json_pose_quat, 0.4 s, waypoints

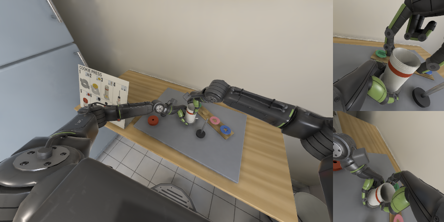R 527 59 141, -1 1 -100, 84 55 0, 52, tips 16 13 124, 24 81 125, 6 81 125, -10 40 60, -21 41 54. L 528 63 37, -13 -77 -62, -99 11 6, 67, tips 17 -5 125, 24 -85 125, 7 -91 125, -10 -42 56, -22 -42 51. Base. Camera 95 32 590, 60 25 -76, 39 -92 0
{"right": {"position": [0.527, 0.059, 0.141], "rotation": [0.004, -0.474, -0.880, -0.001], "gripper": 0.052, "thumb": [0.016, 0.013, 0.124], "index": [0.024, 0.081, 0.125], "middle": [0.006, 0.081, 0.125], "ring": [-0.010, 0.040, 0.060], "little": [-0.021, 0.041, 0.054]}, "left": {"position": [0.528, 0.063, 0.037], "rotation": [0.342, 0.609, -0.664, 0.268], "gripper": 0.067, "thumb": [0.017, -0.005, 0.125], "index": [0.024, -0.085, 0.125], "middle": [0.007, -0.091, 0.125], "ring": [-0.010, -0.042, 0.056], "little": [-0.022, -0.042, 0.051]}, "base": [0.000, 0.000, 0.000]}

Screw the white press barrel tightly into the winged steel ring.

{"right": {"position": [0.528, 0.059, 0.141], "rotation": [0.005, -0.770, -0.637, -0.001], "gripper": 0.037, "thumb": [0.015, 0.030, 0.122], "index": [0.023, 0.070, 0.124], "middle": [0.006, 0.070, 0.123], "ring": [-0.010, 0.041, 0.056], "little": [-0.021, 0.041, 0.052]}, "left": {"position": [0.529, 0.064, 0.037], "rotation": [0.347, 0.611, -0.661, 0.265], "gripper": 0.053, "thumb": [0.020, -0.040, 0.119], "index": [0.023, -0.067, 0.123], "middle": [0.006, -0.072, 0.122], "ring": [-0.010, -0.043, 0.056]}, "base": [0.000, -0.001, -0.001]}
